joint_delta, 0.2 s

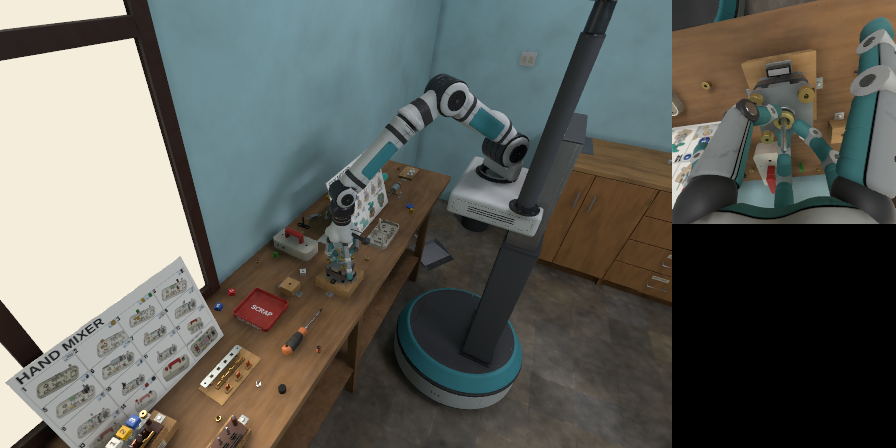R joints -53 49 86 0 45 25, 425 485 128, 0 0 -100, 89 47 0, 21, tips 0 -18 147, 106 -34 135, 12 15 147, -11 16 147, -106 -35 135. Torso joints 742. Base. Camera -25 1291 958, 40 -69 -60, -86 -51 2

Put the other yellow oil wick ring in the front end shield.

R501503499500498499484t500503499i500500500m498498499r502498499l500500500 B500500500
